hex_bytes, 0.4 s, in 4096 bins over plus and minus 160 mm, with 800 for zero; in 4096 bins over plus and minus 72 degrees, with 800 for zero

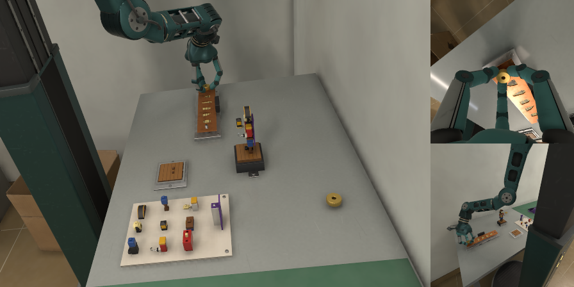R -103 579 1127, -1 100 -1, 49 0 -87, 17, tips 0 -16 152, 16 9 152, -15 9 152. Base. Camera 622, -7 58 81, 99 12 0

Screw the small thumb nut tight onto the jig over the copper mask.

8088098007F87F7C4AFC3800800800800800800800800800800800800
